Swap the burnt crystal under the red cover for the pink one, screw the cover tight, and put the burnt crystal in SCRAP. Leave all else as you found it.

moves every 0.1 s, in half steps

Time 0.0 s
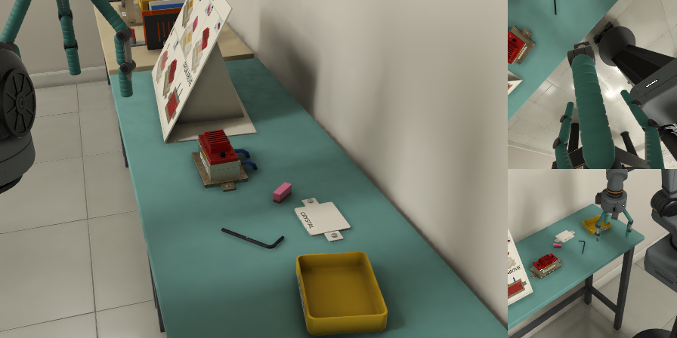C529 R439574439500600501528501404128e434480383

hold
B505500500
B516500500
B526500500
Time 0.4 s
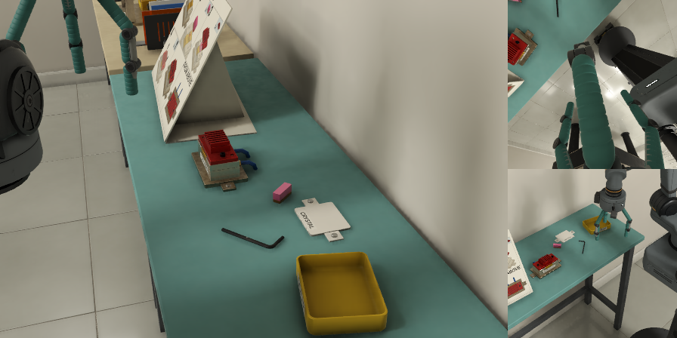C529 R442574440501600501528501404128e436480384

B526500500
B515500500
hold
hold
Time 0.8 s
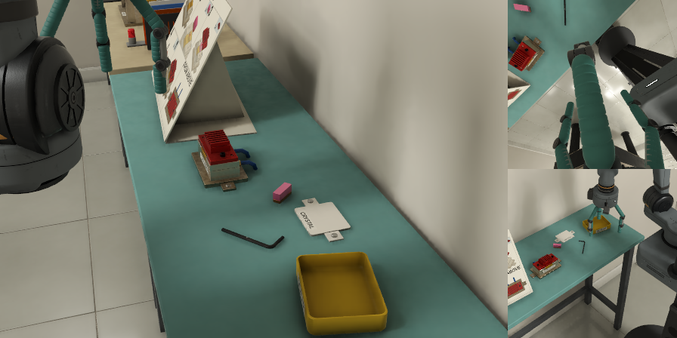C529 R449574442500600501528501404128e444480386

hold
hold
hold
hold
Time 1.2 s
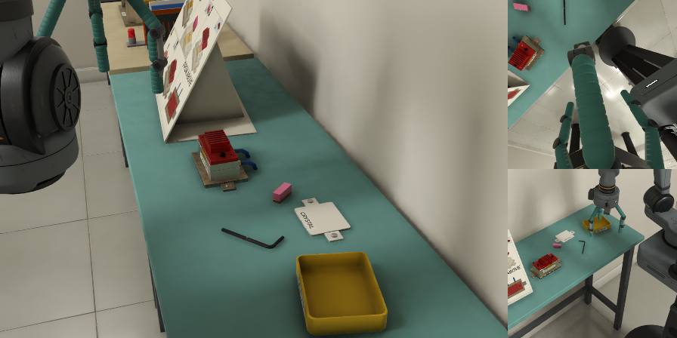C529 R449574442500600501528501404128e443480386

hold
R512484499500496500500
R531476500500490500460
R556512499500480500460
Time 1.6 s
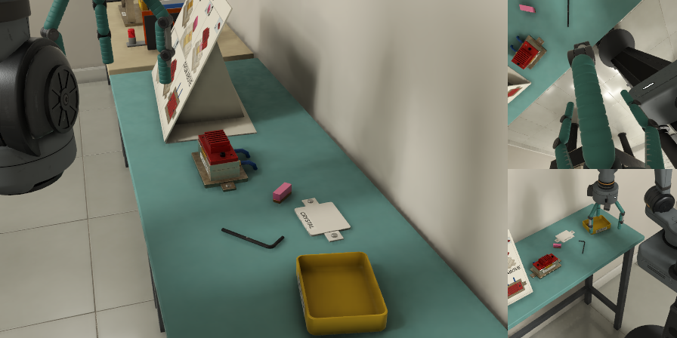C529 R453571442500600501533501406127e443479385

R580560497500470500460
R590584498500466500460
R594586500500466500460
R593586497500466500460
